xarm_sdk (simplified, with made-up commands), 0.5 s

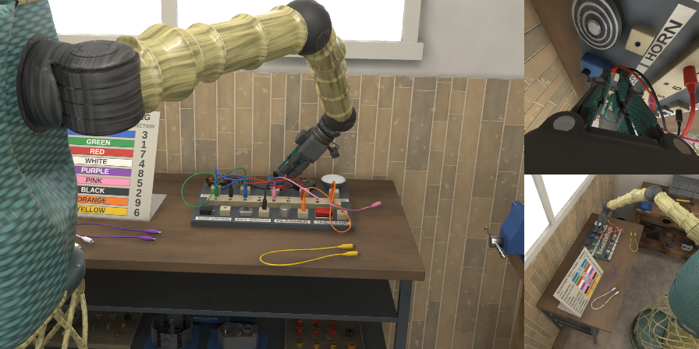R 926 -404 89, 11 61 -78, -98 -6 -19, 14. Base. Camera -932 -658 775, 92 16 -35, 18 -98 2
arm.set_servo_cartesian([925.6, -404.2, 88.8, -166.6, 36.4, -78.3])
arm.set_gripper_position(108)
base.move(0.0, 0.0, 0.0)

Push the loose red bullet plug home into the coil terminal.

arm.set_servo_cartesian([927.6, -392.7, 73.9, -166.6, 36.8, -78.5])
